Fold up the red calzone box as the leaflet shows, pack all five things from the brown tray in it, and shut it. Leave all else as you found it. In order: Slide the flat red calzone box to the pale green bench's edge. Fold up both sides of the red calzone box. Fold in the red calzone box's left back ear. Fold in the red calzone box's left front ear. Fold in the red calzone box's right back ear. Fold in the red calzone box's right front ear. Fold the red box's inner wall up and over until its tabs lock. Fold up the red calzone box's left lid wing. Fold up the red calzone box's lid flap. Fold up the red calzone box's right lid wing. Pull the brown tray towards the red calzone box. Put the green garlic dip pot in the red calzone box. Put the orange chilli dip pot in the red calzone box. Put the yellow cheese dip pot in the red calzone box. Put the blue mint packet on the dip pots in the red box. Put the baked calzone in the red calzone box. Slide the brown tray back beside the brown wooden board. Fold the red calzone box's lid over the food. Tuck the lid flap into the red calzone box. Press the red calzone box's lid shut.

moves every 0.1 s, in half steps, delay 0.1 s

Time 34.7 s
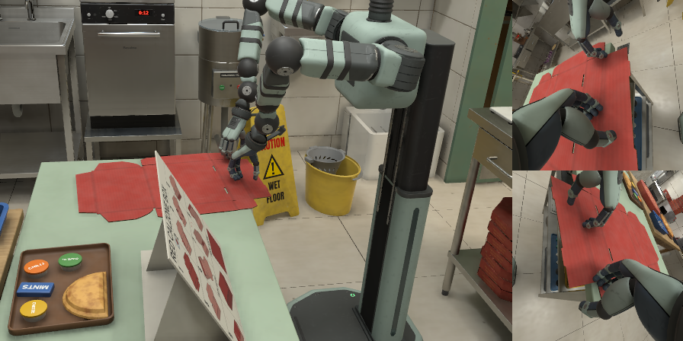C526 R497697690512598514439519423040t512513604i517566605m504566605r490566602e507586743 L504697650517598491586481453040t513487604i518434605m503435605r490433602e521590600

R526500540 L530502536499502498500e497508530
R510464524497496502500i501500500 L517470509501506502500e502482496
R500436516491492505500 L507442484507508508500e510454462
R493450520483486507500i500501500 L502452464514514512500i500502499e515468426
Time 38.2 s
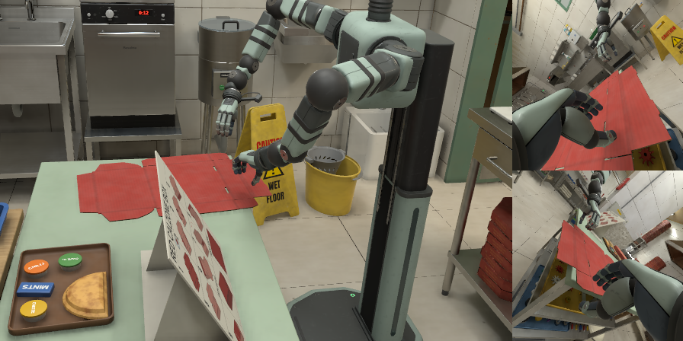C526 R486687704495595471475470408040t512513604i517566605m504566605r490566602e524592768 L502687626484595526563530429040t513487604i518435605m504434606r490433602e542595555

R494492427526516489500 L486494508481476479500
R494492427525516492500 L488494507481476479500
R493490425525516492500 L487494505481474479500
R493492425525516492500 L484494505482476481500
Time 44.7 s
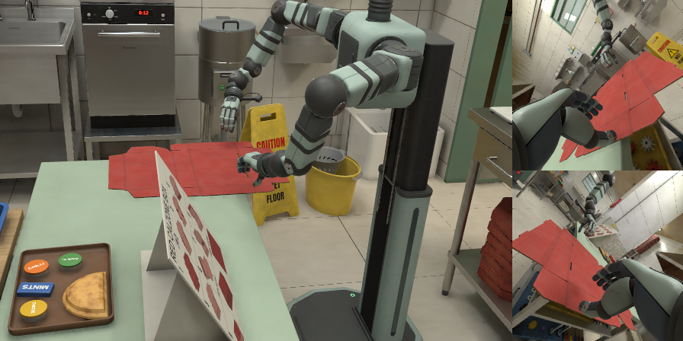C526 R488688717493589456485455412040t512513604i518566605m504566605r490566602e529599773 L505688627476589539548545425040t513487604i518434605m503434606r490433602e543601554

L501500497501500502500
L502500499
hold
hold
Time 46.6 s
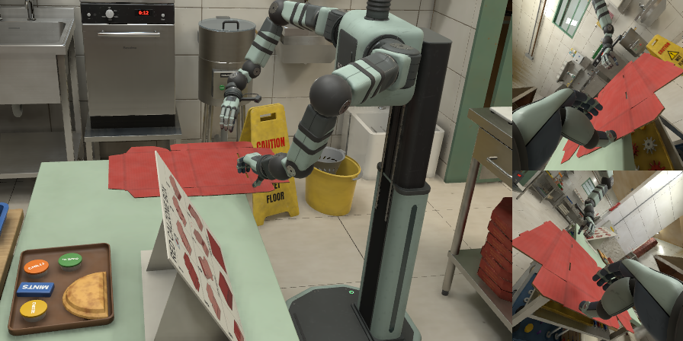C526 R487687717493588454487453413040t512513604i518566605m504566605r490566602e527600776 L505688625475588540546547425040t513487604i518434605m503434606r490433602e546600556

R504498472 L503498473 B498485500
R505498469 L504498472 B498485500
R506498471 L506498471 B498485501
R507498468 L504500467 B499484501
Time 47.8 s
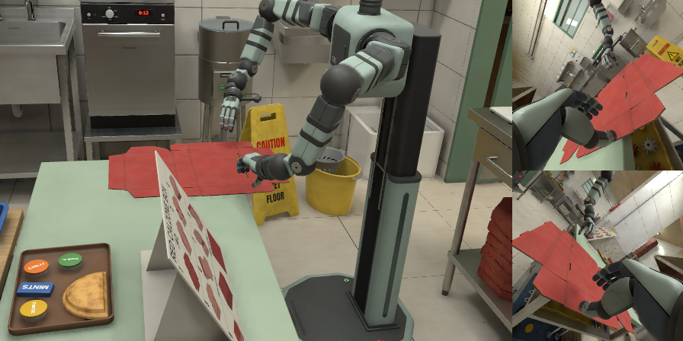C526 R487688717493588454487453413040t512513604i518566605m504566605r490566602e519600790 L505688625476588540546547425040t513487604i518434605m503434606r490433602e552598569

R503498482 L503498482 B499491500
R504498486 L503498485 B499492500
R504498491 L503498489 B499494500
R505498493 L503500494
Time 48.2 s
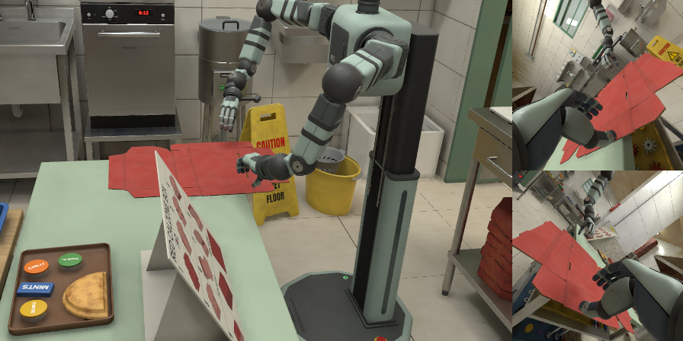C526 R487687717493588454487453413040t512513604i518566605m504566605r490566602e517601792 L505688626476588540546547425040t513487604i518434605m503434606r490433602e554598572

B500499500
L502500496
hold
hold
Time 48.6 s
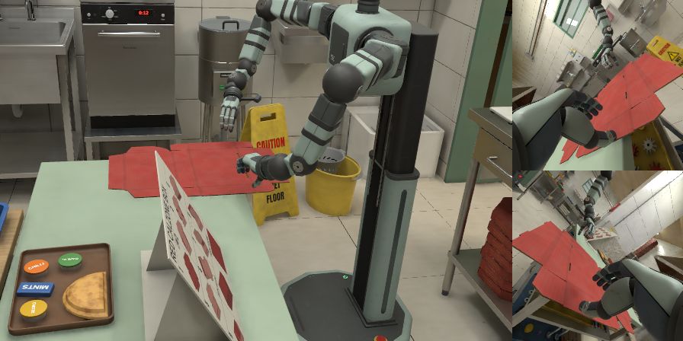C526 R487687717493588454487453413040t512513604i518566605m504566605r490566602e516601792 L505688625476588540546547425040t513487604i518434605m503434606r490433602e554598573

hold
R501518502498500501500 L504516502501500502500
R498536501497498499500 L505536504501498502500
R497544499497498499500 L506546506503498501500
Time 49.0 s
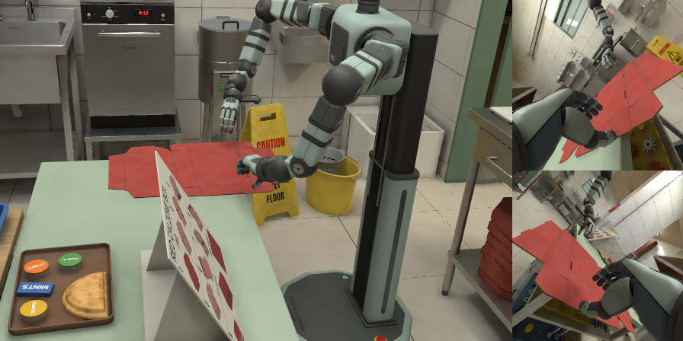C526 R487691717493588453488452413040t512513604i518566605m504566605r490566602e515604791 L505692626475588541546548425040t513487604i518434605m503434606r490433602e553602574

R496542498497498502500 L505542504504498502500
R499540494497498502500 L504538511504498502500
R504534486 L502532520
R505520474498500501500 L499520531501498502500
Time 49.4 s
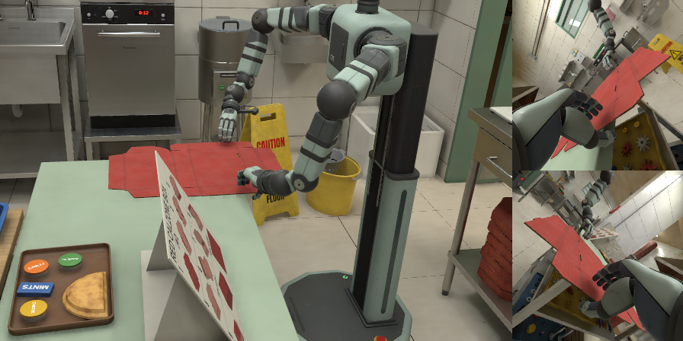C526 R486699716494587451489451414040t512513604i518566605m504566605r490566602e513611787 L506700627474587542546550427040t513487604i518434605m503434606r490433602e552609575

R508506465500500500500 L494506538497498499500
R505496469515500498500 L495498531486500492500
R504494479530500496500 L495492519475500485500
R501492486536502495500 L497490511470500480500
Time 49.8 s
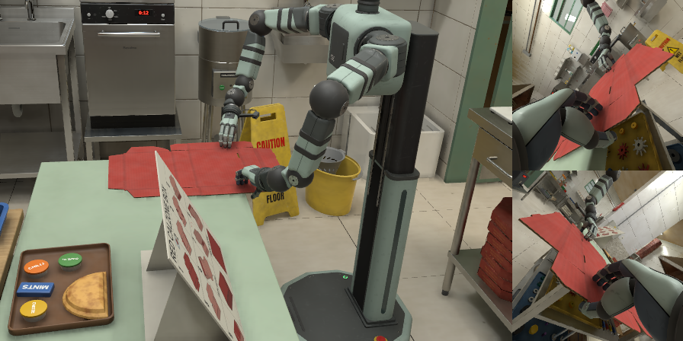C526 R487700710494591460489459409043t512510604i518566605m503566605r490566602e509608782 L504701634478592534549540423044t512490604i518434605m503434606r490433602e546606579

R504494486538502494500i500499500r500499500 L497492511467500480500
R504494486538500494500t502509500i500496500m500499501r500495500 L498492513467500480500t501494500i500503499m500502499r500503500
R504496486540500493500t502518499i500493499m500498500r500494500e476452456 L498494513466500478500t502485499i500507499m500503499r500506500
R503496485540500493500t503527496i500489498m500495499 L498492513466500478500t503475496i500511498m500505499r500506500
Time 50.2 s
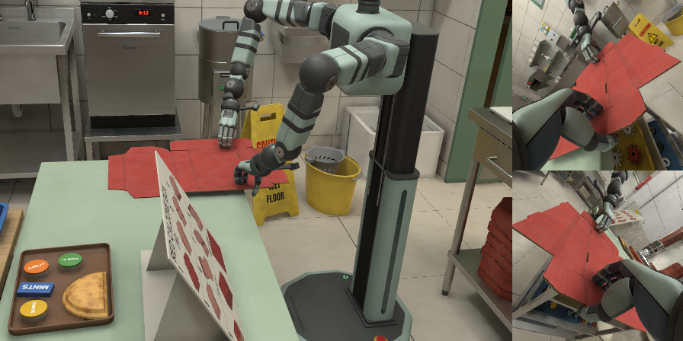C526 R487699709497598482487482403045t511507604i517564605m503565605r490564602e505599778 L504700635490598515553518417046t511493604i518435605m503435605r490435602e541596583

R504494484541500495500t503530495i500488498 L499492514466500478500t504468494i500513498m500506500
R505494481541500495500t504527495i500490498 L497492515466500478500t503472495i500510498m500507499r500504500e459452564
R504492479538500494500t504515498i500499500m500498500 L497490515469500479500t503484498i500502500m500504499r500503499
R504480479523500496500t502503500i500505501m500501500r500498500 L497480515480500486500t501498501i500498501m500503500
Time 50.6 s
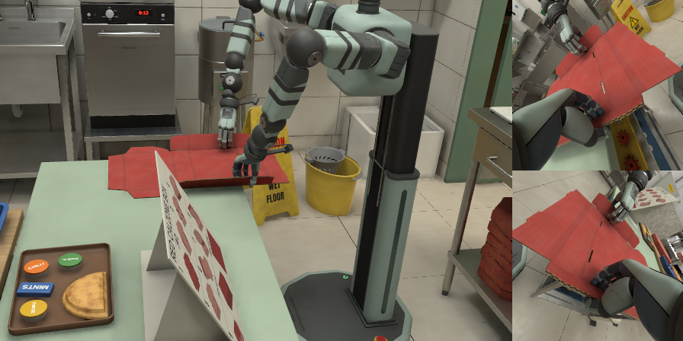C526 R488697707501599510488510401018t512526602i517553603m503560604r490562602e501589766 L503697637505600491553490416016t513472601i518447603m503440604r489437602e533585594

R507468477t501494502i500507502m500503501 L499468522t500503502i500500501m500505500
R514462469494502501500t500489503i500507502m500502501r500502500 L499462533505500504500t500503502i500499501m500503501
R516466460483500503500t500486502i500508501m500504501r500505500 L496466541515498510500t500512502i500491501m500495501r500497501
R513482460480500502500t500488502r500505500 L495482542517498509500t501515502i500488501m500491501r500495501
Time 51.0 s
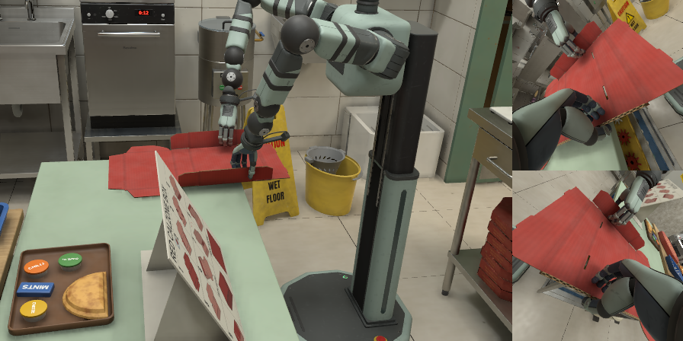C526 R489691701501599511487511401036t512514604i517562605m503563605r490563602e500583761 L502691642505599491554489416023t512479604i518444605m503443605r489439602e531578599

R507496464485500502500 L492496537514500508500t501514501i500490501
R491500473489502502500t502500500 L479502524t502507500
R474498480t503505500 L465500511506502503500t503500500
R468496484496502500500t503509500 L462498506t503494500
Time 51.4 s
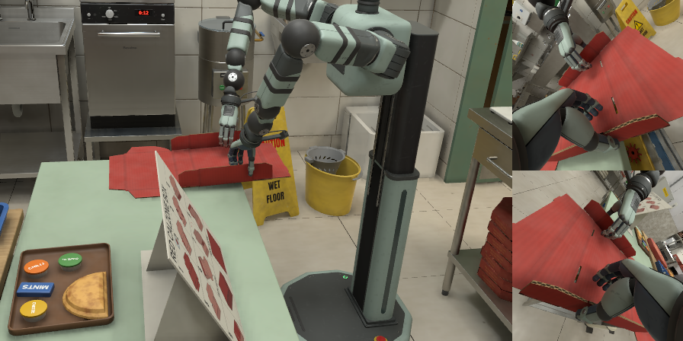C526 R487691695500600503487503401051t511502604i517565605m503565605r490566602e499585760 L497691647502600497553497416052t511499604i518434606m503435605r489434602e530581599

R469498486496502500500t504512500 L461498504504502502500t504490500
R469498486496502500500t504514500 L461496504504502502500t504487500
R469498483494500501500t504516500 L463496508506502503500t504484500
R485500479489500502500t505517499 L475502517510500506500t504483500
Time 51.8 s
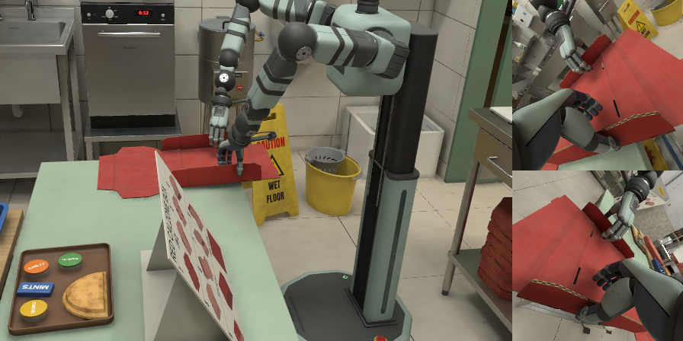C526 R481691694500600501485501401050t511503604i517565605m503565605r490566602e499587759 L490691647500600499552499415052t511499604i518434606m503435605r489434602e529582600

R501506474483500503500t505518499 L489508525514500508500t504481499
R507510477483500503500t505518498 L497510523514500508500t504481499
R506512483487500501500t504516498 L498510517511500507500t503484498
R505512488487500501500 L498512517513500506500t503483498
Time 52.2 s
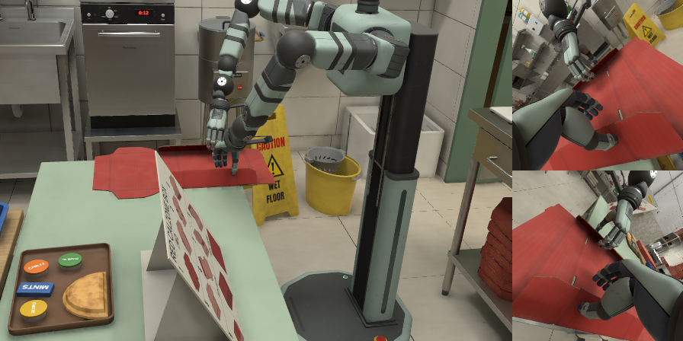C526 R480692689498600492486492401043t512510604i517565605m503565605r490566602e498591759 L487693650496600506552508415046t512493604i518434606m503435605r489434602e528587600

R505514488487500501500t504517499 L497516515513500506500t504480498
R502516492488500500500t505519499 L498518513510500506500t506477498
Rt506521498 L497518511508500502500t506475498
R501518495t507523498 Lt507473498
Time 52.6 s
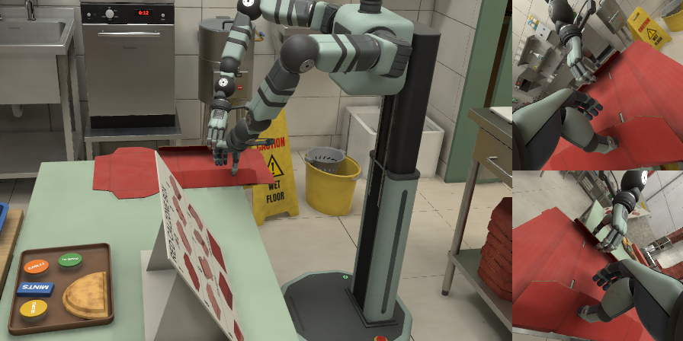C526 R480692688497599486486486402047t510506604i517565605m503565605r490566602e498594760 L487692651492599510552513415049t510496604i518434606m503435605r489434602e529590598

Rt508524498e499524503 Lt507471497
Rt508526497 Lt507470497
Rt508527497 Lt507468496
Rt508528496 Lt508467495
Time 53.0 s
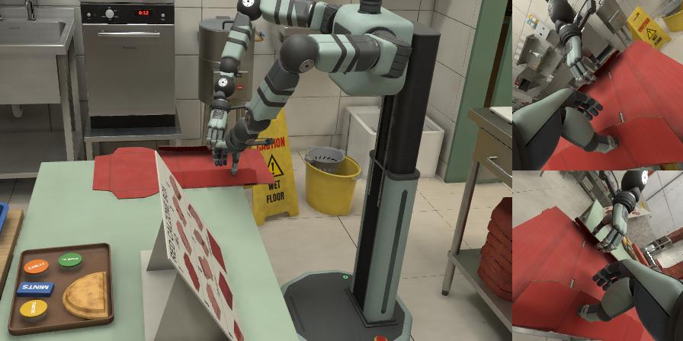C526 R480692688497599487486487402046t511507604i517565605m503565605r490566602e498594761 L487693651493599510552512415049t511496604i518434606m503435605r489434602e529590598

Rt508528496 Lt508466495
Rt508529496
Rt508529495 Lt508466494
Rt508529495
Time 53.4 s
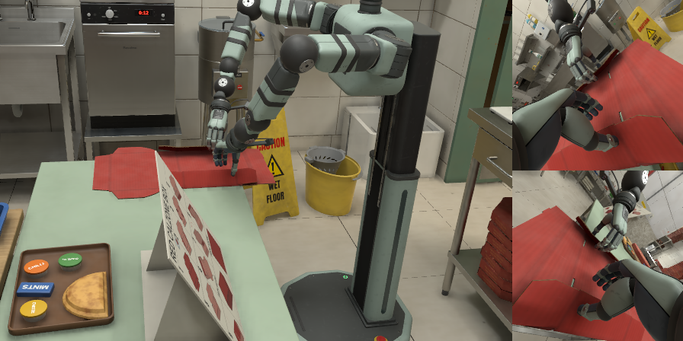C526 R480692689497599487486487402044t512508605i517565605m503565605r490566602e498594761 L487693651493599510552512415047t511494605i518434606m503435605r489434602e529590598

R503514494495500499500t508529495 L499514510t508466493
R501502502503500498500 L501502502501500497500
R497490511510500497500t508529494 L502490492494500494500
R497482518510500497500 L503484485491500493500
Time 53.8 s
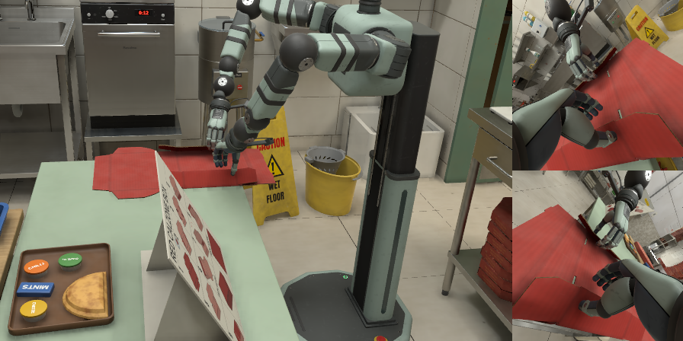C526 R479692690498600492486492401032t515520604i517565605m503566605r490566602e499591760 L487692649496600506552508415033t515480604i518434606m503435605r489434602e529587599

R498482529510502497500t504517495 L508484474493500495500t504480494
R499486538508502498500t502506498 L513486467494500497500t501492497e512484486
R496488541506500499500t500498500 L513488462495498496500t499501500e513488483
R494490541504500500500t498492502 L512492461496498498500t498507503e516492479
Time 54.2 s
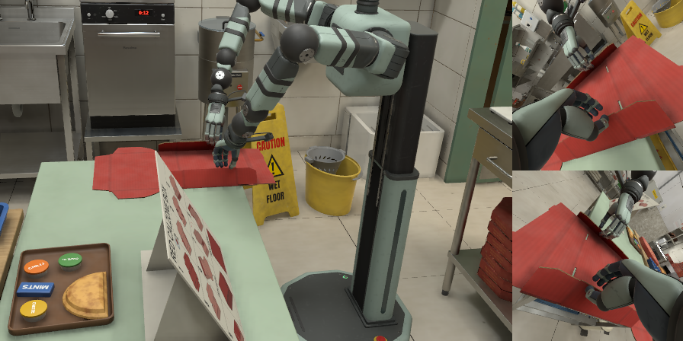C526 R478689697500600498485498401017t519535600i517565605m503565605r490566602e499587762 L488689643499600501552501415016t518463599i518434606m503435605r489434602e530582598

R493492536t497488503 L508492463t497512504e513494483
R497494523t496487503 L506494475t497514504
R501496509t496486503 Lt497515503
Rt497489502 Lt497513502
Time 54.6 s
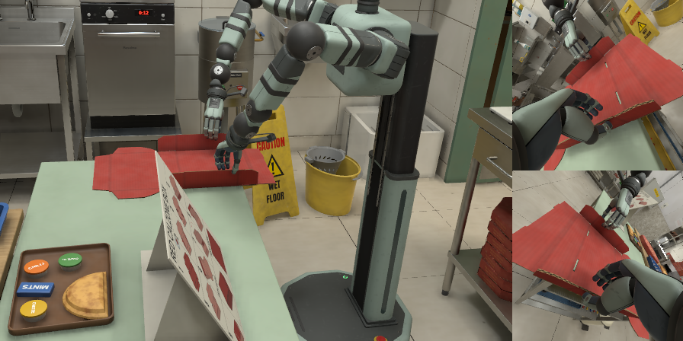C526 R477687703500600500485500401030t516523603i517565605m503565605r490566602e501585766 L490688637500600500553500415029t515476603i518434606m503435605r489434602e533580595

Rt498492501 L503500501t498509501
hold
Rt499498500
hold
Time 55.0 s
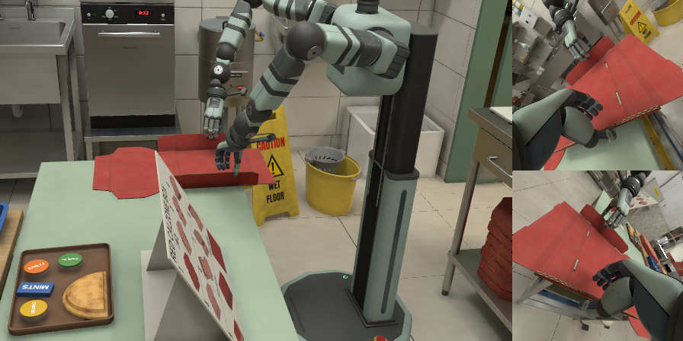C526 R477687703500600500485500401039t513513605i517565605m503566605r490566602e501584766 L490688637500600500553500415039t513486604i518434606m503435605r489434602e534580594

L504500500
hold
hold
hold
R497468488 L496462498502498499500
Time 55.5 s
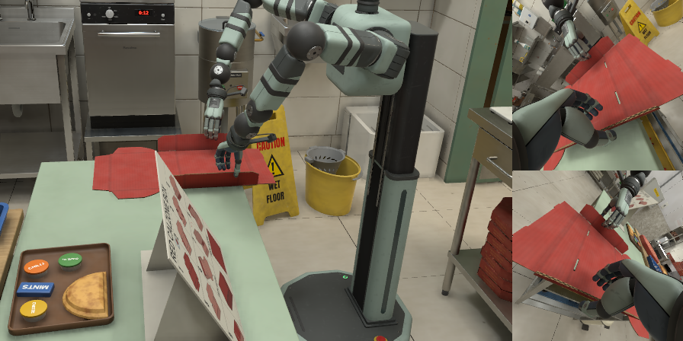C526 R477687703500600500485500401040t513513605i517565605m503566605r490566602e501584766 L490688637500600500553500415040t513487605i518434606m503435605r489434602e534580594

R493442472 L490432492503492498500t500501500m500499500r500499500
R488452447e494478466 L478444483505482497500
R483482427500498500500e482506446 L467480475508474493500
R475506415e476524428 L457500470509470492500
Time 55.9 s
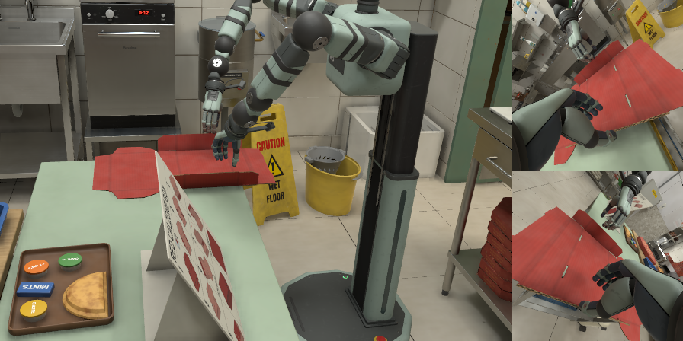C526 R475680697500600500485500401040t513513605i517565605m503565605r490566602e501580763 L488679635501600502558501419040t513487605i518434606m503434605r489434602e537574593

R473520414e478534427 L454506469509468492500i500499500
R480536431 L456506472510468494500
R489552453 L460502475510470494500t500501500r500499500
R495562475 L463502476510470494500
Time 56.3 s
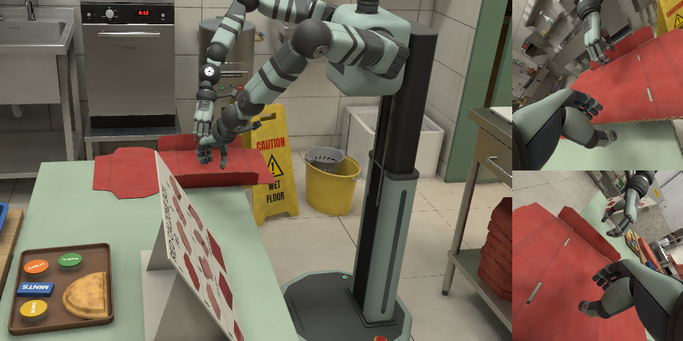C526 R470684680500600500486500401040t513513605i517565605m503566605r490566602e497586749 L478679629505599510575503434041t513487605i518434606m503434605r489433602e537578591

R499560491 L460502475509468495500m500499500
R502546499 L458502476509468495500
R501530502 L458502476510470494500i500499500
R501520502 L459502473510470494500
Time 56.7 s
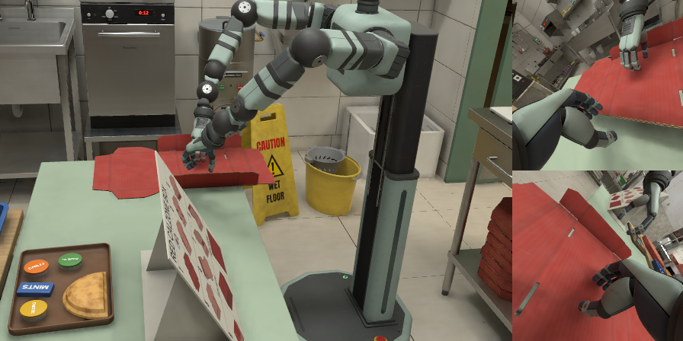C526 R469696676500600500486500401040t513513605i517565605m503566605r490566602e496596743 L469680623507598519588503453042t513488605i518434606m503433605r489433602e536583590

R504516502 L460504472508468493500t500501500r500499500
R504516502 L460504475509468495500
R503520505 L461504477509472495500
Rt500502500 L473504486507482496500
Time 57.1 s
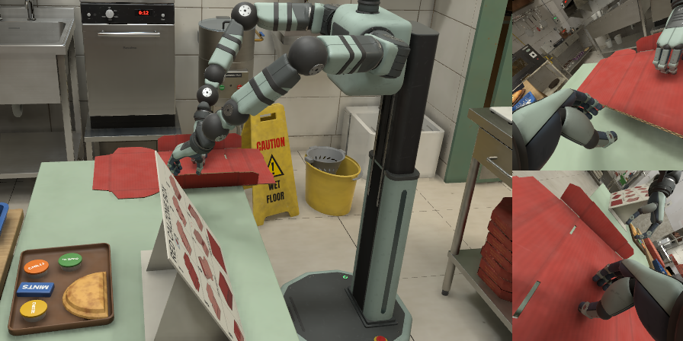C526 R469698676500600500486500401041t512511604i517565605m503565605r490566602e496598742 L460681617506596528597501475043t513489605i518433605m503433605r489432602e534589590

Rt500503500 L490502494
Rt500504500i501502500
hold
Rt500505500
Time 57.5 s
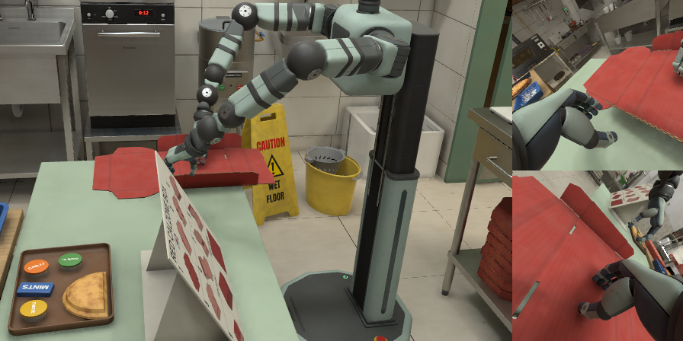C526 R468698676500600500486500401041t513511604i518565605m504565605r490566602e496598741 L457681615505595531599500483044t513489605i518433605m503433605r489432602e534591591

Ri500502501
Rt500505500 L497498502
Rt500506500
Ri500503501 L497500502
hold
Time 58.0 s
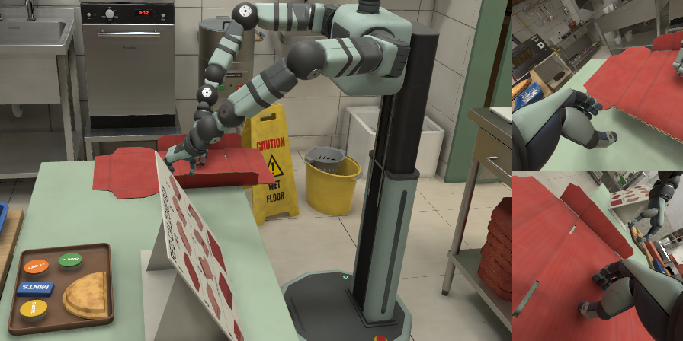C526 R468698676500600499486499401041t513511604i518565605m504566605r490566602e496598742 L457681616505595531599500483044t513489605i518433605m503433605r489432602e534591591

Rt499507500
hold
L499520503
Rt499507500i500503500 L499556505
L497572506
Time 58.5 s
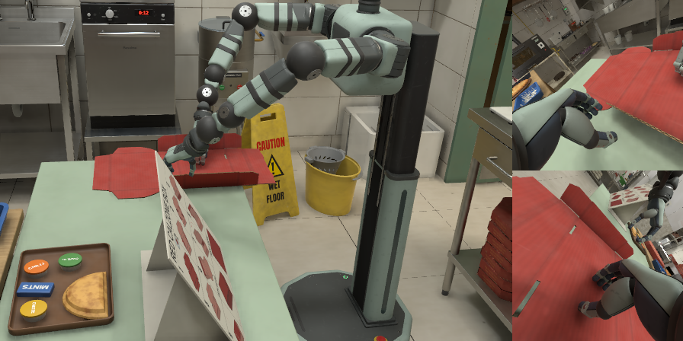C526 R468698676500600499486499401041t513512605i518565606m504566605r490566602e496598742 L457683616505595531599500483044t513489605i518433605m503433605r489432602e533592592

Rt499507500 L497562506
L495540515
L491520528
L489504532498504501500
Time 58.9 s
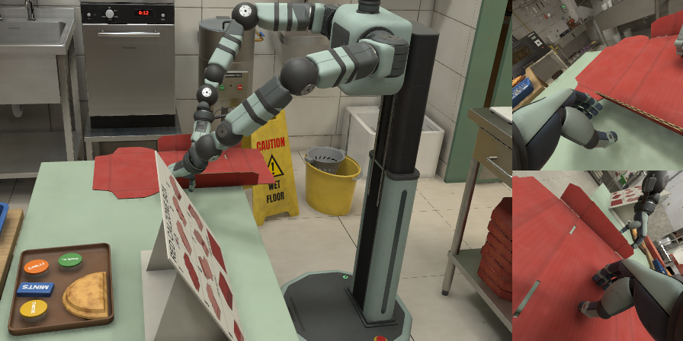C526 R468698676500600500486500401041t513512605i518565605m504566605r490566602e496598742 L456695618505595531598500483044t513489605i518433605m503433605r489432602e530603595

R503522505t499508499 L491498524494512501500
L494496513492516502500
L494496510492518502500
L496498509492520502500
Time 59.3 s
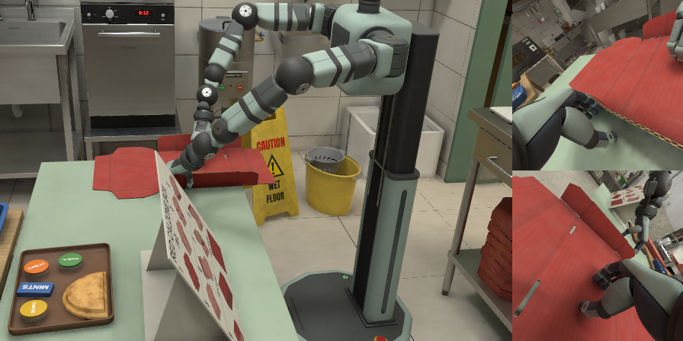C526 R468698676500600500486500401041t513512605i518566605m504566605r490566602e496598741 L454696623506596527597500476044t513489605i518433605m503433605r489432602e528603599

L497498511494520501500
L499498510494518501500
Rt499508499 L499498510492518502500i500499500
L500498512493520504500
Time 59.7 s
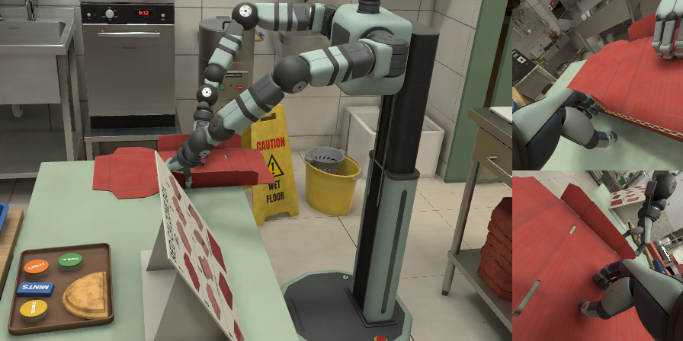C526 R468698676500600500486500401041t513512604i518566605m504566605r490566602e496598742 L454695625509597521593500463044t513489605i517433605m503433605r489432602e526603602

Rt498509500 L502498511493520504500
L501500509495518503500
L501500509495518503500
L502500508493518504500
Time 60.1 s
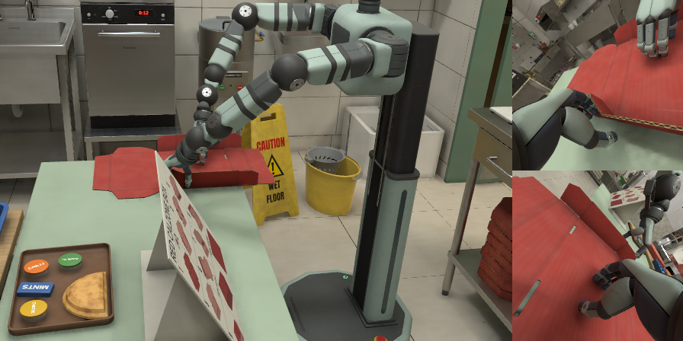C526 R468698676500600500486500401040t513513605i518566605m504566605r490566602e496598741 L454695627508599515586500449044t513489605i517432605m503433605r489432602e525603605

L502498508493520504500i501501500
Rt498509499 L505500509493520504500
Ri499501500 L505500509493518504500i501501499
L504500507496518505500
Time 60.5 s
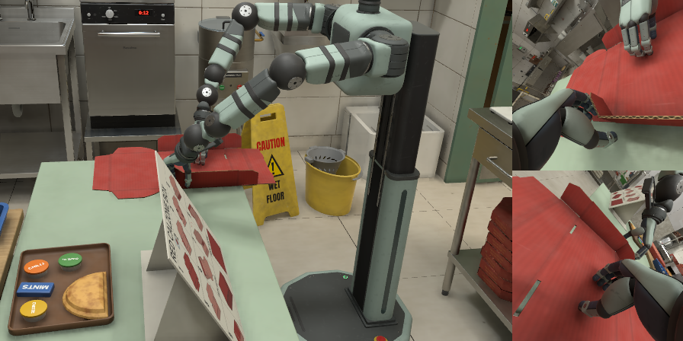C526 R468698676500600500486500401040t513513605i518566605m504566605r490566602e496598741 L454694628507599509579500438044t513489605i518432605m503433605r489432602e524603606

L506502506496518505500
L506502506496518505500
Ri500501501 L504500507494520506500
L506500506494524506500t500499500i500501501m500501500r500501500
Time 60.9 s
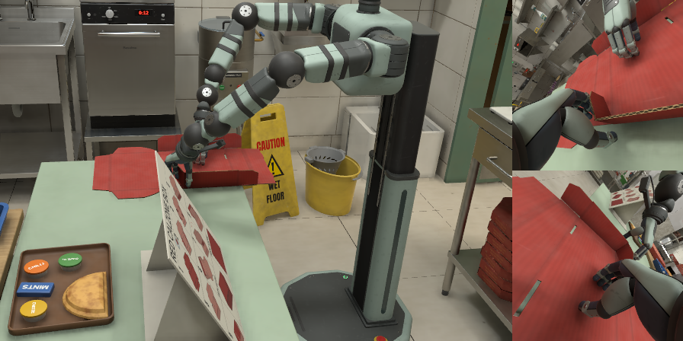C526 R469698676500600500486500401040t513513605i517566605m503566605r490566602e496598741 L455694630504600505570500428044t513489605i518433604m503433605r489432602e524602607

L510500508494530506500
Ri500501500 L512502509496536505500i500500501r500503500
Rt498509498 L512502509498538504500t500494500i500503500m500502500
L515502505501530502500t501488498i500506499m500503499r500505500
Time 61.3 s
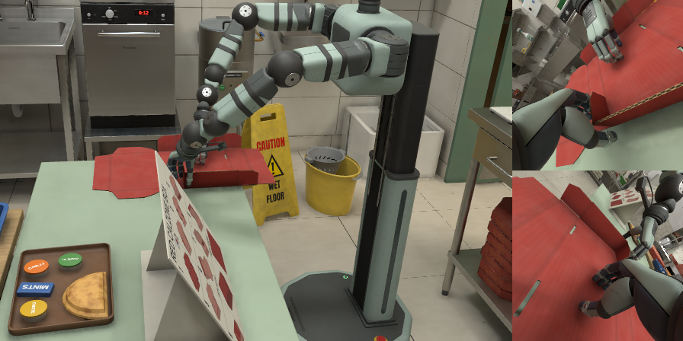C526 R469698676500600499486499401040t513513605i517566606m503566605r490566602e496598742 L457694631500600500553500415042t513488605i518433605m503434605r489433602e523603609

L523500503t501482497i500510499m500505499
L528502500i500508499m500505499r500505500
L525500499t501487497i500508499m500505500
Rt499507500i500500501 L521500500t502492498i500505499m500503500e504484486
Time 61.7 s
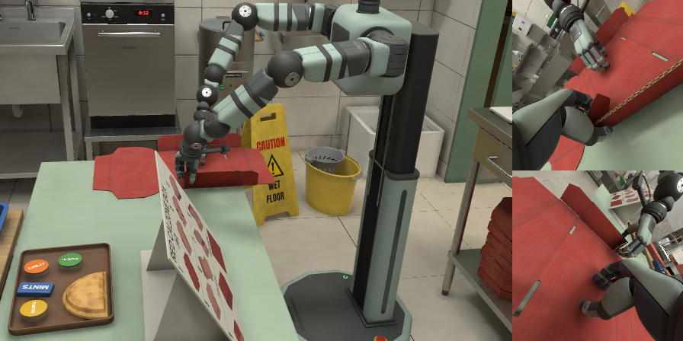C526 R468698676500600499486499401038t512514604i518566605m504565605r490566602e496599742 L461695632499600500541500409024t512476603i518440605m503438604r489438602e523602608

L516500495t502493498i500505499
Rt500506500 L511502496
L507502496t501497500i500505499m500505499r500503500
Rt500505500i500501500 L503500498t501503502i500502500m500503500r500507500
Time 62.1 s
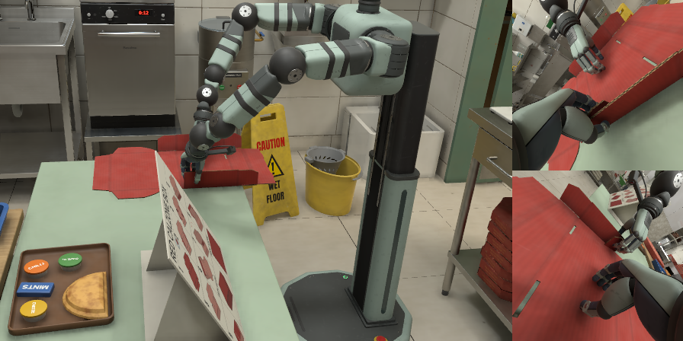C526 R468698676500600499486499401038t512515604i518565606m504565605r490566602e496599742 L465695631500600500541501409013t513469601i517445604m503441604r489440602e524599606

L502500499m500503500
Lt501501501i500501501m500502501r500506500
Rt500504500i500502500 Lt500497499m500502500r500504500
L502500499t500496499i500502500m500502500
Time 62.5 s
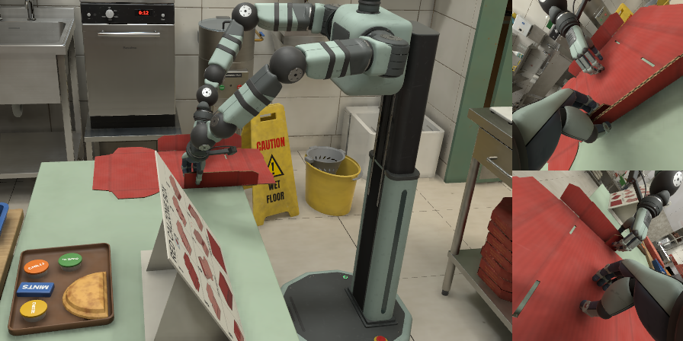C526 R468698676500600499486499401038t512515604i518565605m504565605r490566602e496598742 L466695631500600501541501409014t514472603i517447604m503445604r489447602e524599606

Lt500496499i500503499m500502499r500502500
Rt500503500i499502500 Lm500502500r500502500
hold
L500498500t500499500i500500501m500499500r500500499
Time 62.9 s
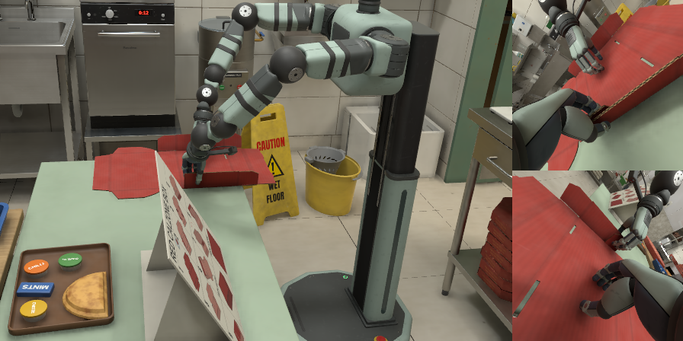C526 R468698676500600500486500401038t512515604i518565605m503565605r490566602e496598741 L466695631500600500541501409010t513470603i517448604m503447604r489449603e524598606

L500490500t500501500i500499501r500499500
Rt501502501 L498476501i500498500m500498500
L498460501t500499499i500501499m500500501r500501500
L504440500t500498499i500500499r500501500
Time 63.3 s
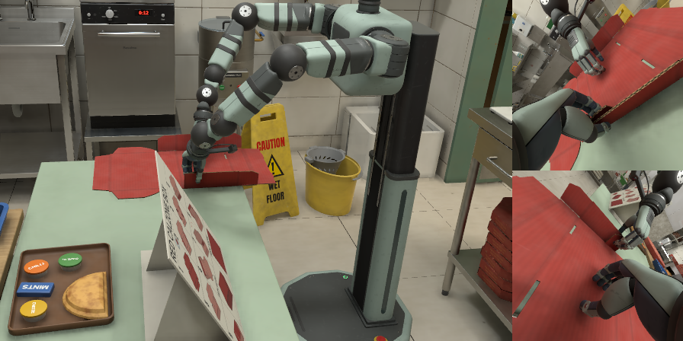C526 R468698676500600500486500401038t512514604i518565605m503565605r490566602e496598741 L466692631500600501541501409013t513472603i518447605m503446604r489448603e524596605

Rt501502501i500502501 L517428497503500501500t501499500i500499500m500498500r500498500
R506522506t500502500 L547446493509500504500t501504500i500495500m500495499r500494500
Rt500501500 L578480491516500507500t500504501i500497501m500497500r500495500
Ri500501500 L595498488521498508500t500508501i500494501m500495501r500492500
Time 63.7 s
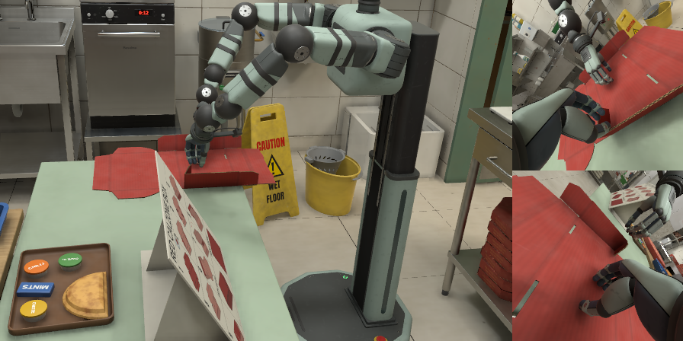C526 R468698676500600500486500401039t513514605i517566606m503565605r490566602e496598741 L470680631498600503541504409014t513472603i518446604m503444605r489447603e528583602

L595502488521498508500i500498501m500498501r500496500
L595502488521498508500t500508501i500495500m500495500r500494500e551500437
Rt500501500 L593502489521498508500t500503501i500499500m500499500r500499500e554508438
Ri501502500 L592502490521500508500t500505501i500496500m500496500r500496500e554510445
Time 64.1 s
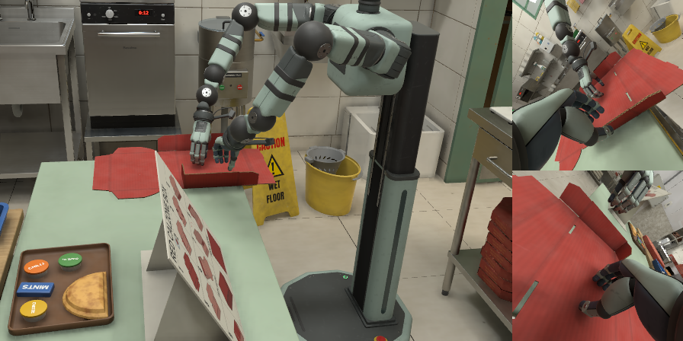C526 R468698676500600500486500401039t513513605i517565605m503565605r490566602e496598741 L490680628491598518542520411027t513480604i518441605m503440605r489440603e538579589

L593504492519500509500t500502500i500499500m500499500r500499500e552514451
L593504492519498509500t500505500i500495500m500496500r500496500e555522452
L585502492518498508500t500507500i500493500m500493500r500493500e554522457
L554502494512500505500t500510500i500490500m500490500r500490500
